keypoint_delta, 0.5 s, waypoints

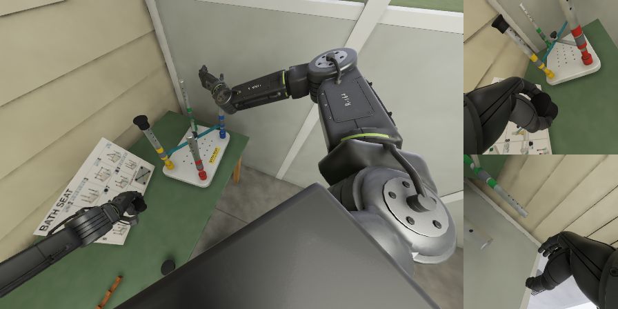R -74 342 635, 19 0 98, -98 0 19, 52, tips 12 7 104, 17 71 106, 3 72 106, -10 72 102, -23 73 92. L -342 577 166, 0 100 0, 18 0 -98, 28, tips 12 -19 104, 20 -60 105, 6 -60 105, -9 -35 47, -18 -35 43. Base. Camera 831, 0 82 57, 100 0 0

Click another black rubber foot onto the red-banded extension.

R500500500505500500496500502t500500500i500501500m500500500r500501500l500499500 L608372634491499513512499486t502484496i499509498m500509497r500500500l501501501 B500500500
